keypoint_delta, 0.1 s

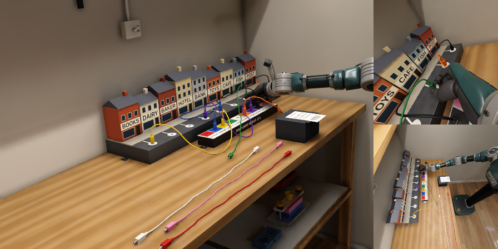R 221 486 1749, -80 46 38, 46 6 89, 0, tips 17 38 124, 16 58 126, 7 45 62, -10 43 56, -22 42 51. Base. Camera 550, -3 32 95, 100 8 0

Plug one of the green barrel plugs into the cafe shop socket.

R500510500500503498500503498t502533483i506465481m500500500r500500500l501500501 B500500500
